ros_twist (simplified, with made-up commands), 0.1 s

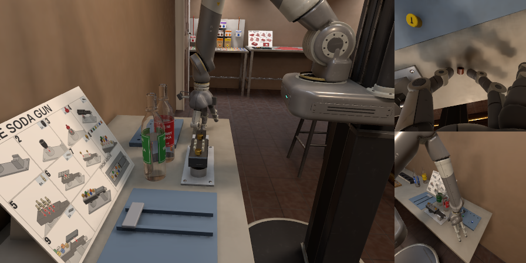R 455 -131 28, 0 0 -100, -20 -98 0, 29, tips 0 -27 176, 30 125 157, 0 25 178, -30 125 157. Base. Camera 298 879 451, 15 -91 -39, -98 -17 2

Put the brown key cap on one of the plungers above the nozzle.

twist: {linear: {x: 0.002, y: -0.001, z: -0.013}, angular: {x: 0.00, y: 0.00, z: 0.00}}
gripper: {position: 0.030}
thumb: {thumb_x: 0.000, thumb_y: 0.000, thumb_z: 0.000}
index: {index_x: 0.000, index_y: 0.000, index_z: 0.000}
middle: {middle_x: 0.000, middle_y: 0.000, middle_z: 0.000}
ring: {ring_x: 0.000, ring_y: 0.000, ring_z: 0.000}
cmd_vel: {linear: {x: 0.000, y: 0.000}, angular: {z: 0.00}}
